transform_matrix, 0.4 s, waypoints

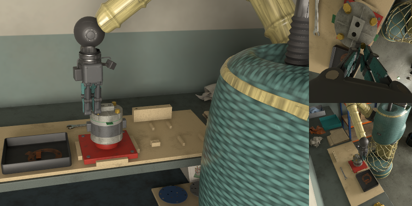R 635 56 182, -1 1 -100, -93 37 1, 12. Base. Camera -247 658 642, 66 -65 -38, -69 -72 3
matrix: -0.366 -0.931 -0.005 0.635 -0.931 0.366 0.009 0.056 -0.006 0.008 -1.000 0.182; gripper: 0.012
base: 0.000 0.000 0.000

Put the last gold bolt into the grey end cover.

matrix: -0.273 -0.962 0.002 0.632 -0.962 0.273 0.007 0.059 -0.007 0.000 -1.000 0.180; gripper: 0.027
